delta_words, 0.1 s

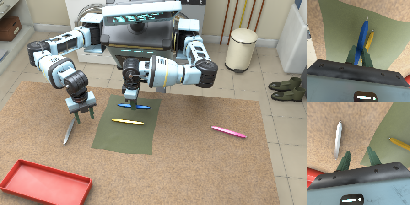R -294 919 829, 0 100 0, 89 0 45, 50. L -84 914 902, 1 100 0, -14 0 -99, 19. Base. Camera 995, 0 70 71, 100 -1 0

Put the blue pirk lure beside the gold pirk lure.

R left 50 down 1 near 10 cw 19 L left 17 down 25 away 3 tipaway 0 close 11 B500500500
